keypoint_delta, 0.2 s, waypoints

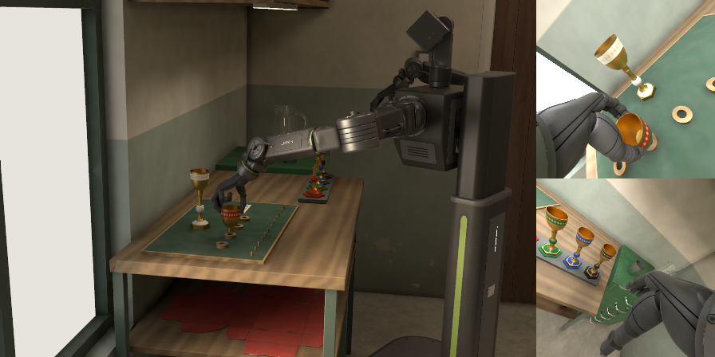R 450 364 2627, 0 100 0, -90 0 43, 81, tips 13 -10 103, 18 89 104, 3 90 105, -11 90 102, -24 88 86. L -99 540 1887, 0 100 0, 98 0 -22, 48, tips 13 -8 105, 20 -69 105, 5 -69 106, -8 -35 51, -18 -34 46. Base. Camera 1394, 0 23 97, 100 -1 0

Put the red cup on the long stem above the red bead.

R500500500t500500500 L507461531484499500515499498t500494500i499502500m500503499r500500499l500500500 B500500500
